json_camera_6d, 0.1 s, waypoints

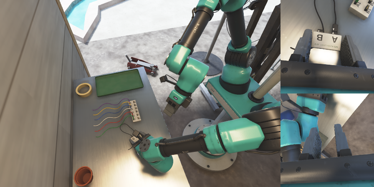R 127 72 645, -35 78 51, 58 -25 78, 28. L -15 226 766, -50 -17 85, 79 -50 36, 54. Camera 774, -2 -60 -80
{"right": {"position": [0.127, 0.072, 0.645], "rotation": [-0.736, -0.570, 0.366, 0.578, -0.248, 0.777], "gripper": 0.028}, "left": {"position": [-0.015, 0.226, 0.766], "rotation": [-0.360, -0.849, -0.387, 0.787, -0.499, 0.363], "gripper": 0.054}}

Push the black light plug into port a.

{"right": {"position": [0.127, 0.072, 0.645], "rotation": [-0.739, -0.565, 0.367, 0.575, -0.244, 0.781], "gripper": 0.028}, "left": {"position": [-0.014, 0.227, 0.768], "rotation": [-0.364, -0.849, -0.384, 0.786, -0.501, 0.362], "gripper": 0.075}}
